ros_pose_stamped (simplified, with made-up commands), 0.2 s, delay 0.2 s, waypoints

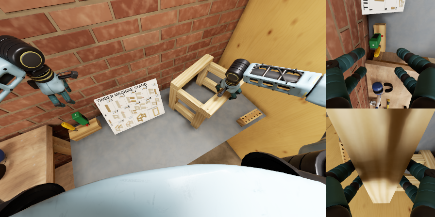R 486 -430 1080, 20 -34 -92, 82 57 -3, 57, tips 19 -36 131, 19 37 131, -19 37 131, -19 -36 131. L 470 370 1199, 11 21 -97, -91 -37 -18, 50, tips 19 33 131, 19 -33 131, -19 -33 131, -19 33 131. Base. Camera 122 -10 1596, 51 -7 -86, -13 -99 0
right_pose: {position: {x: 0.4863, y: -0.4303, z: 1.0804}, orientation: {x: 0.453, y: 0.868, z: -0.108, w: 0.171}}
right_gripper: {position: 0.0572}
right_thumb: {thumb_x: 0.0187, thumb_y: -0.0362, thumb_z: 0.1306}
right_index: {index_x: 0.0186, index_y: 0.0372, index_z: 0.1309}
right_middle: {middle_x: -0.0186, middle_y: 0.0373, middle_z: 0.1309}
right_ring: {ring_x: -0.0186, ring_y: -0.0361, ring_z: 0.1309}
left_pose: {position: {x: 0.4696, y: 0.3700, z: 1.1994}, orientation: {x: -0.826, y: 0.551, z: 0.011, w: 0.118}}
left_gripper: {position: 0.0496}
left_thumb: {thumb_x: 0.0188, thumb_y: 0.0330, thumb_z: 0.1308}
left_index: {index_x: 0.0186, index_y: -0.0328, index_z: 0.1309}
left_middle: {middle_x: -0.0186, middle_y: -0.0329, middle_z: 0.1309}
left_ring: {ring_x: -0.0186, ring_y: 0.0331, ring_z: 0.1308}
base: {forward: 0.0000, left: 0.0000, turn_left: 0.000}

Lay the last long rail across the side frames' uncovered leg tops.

right_pose: {position: {x: 0.5398, y: -0.4528, z: 1.0604}, orientation: {x: 0.432, y: 0.874, z: -0.098, w: 0.197}}
right_gripper: {position: 0.0418}
right_thumb: {thumb_x: 0.0187, thumb_y: -0.0223, thumb_z: 0.1283}
right_index: {index_x: 0.0186, index_y: 0.0135, index_z: 0.1262}
right_middle: {middle_x: -0.0186, middle_y: 0.0137, middle_z: 0.1262}
right_ring: {ring_x: -0.0186, ring_y: -0.0131, ring_z: 0.1262}
left_pose: {position: {x: 0.4692, y: 0.3705, z: 1.1994}, orientation: {x: -0.828, y: 0.548, z: 0.012, w: 0.115}}
left_gripper: {position: 0.0501}
left_thumb: {thumb_x: 0.0188, thumb_y: 0.0335, thumb_z: 0.1307}
left_index: {index_x: 0.0186, index_y: -0.0330, index_z: 0.1310}
left_middle: {middle_x: -0.0186, middle_y: -0.0326, middle_z: 0.1310}
left_ring: {ring_x: -0.0186, ring_y: 0.0335, ring_z: 0.1309}
base: {forward: -0.0003, left: 0.0006, turn_left: 0.001}
